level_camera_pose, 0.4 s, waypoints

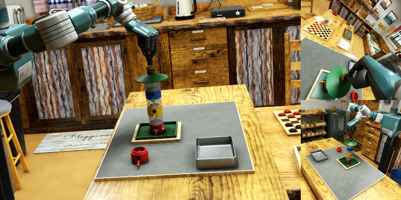R -36 342 1605, 0 100 0, 94 0 -34, 0, tips 14 42 123, 18 48 124, 6 45 65, -10 42 57, -22 41 52. Base. Camera 644, -3 30 95, 99 10 0
R491586651500600500594500466000t500500500i500500500m500500500r500500500l500500500 B500500500

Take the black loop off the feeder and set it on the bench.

R491583651500600500594500466000t504516494i503485493m500500499r500501499l500501499
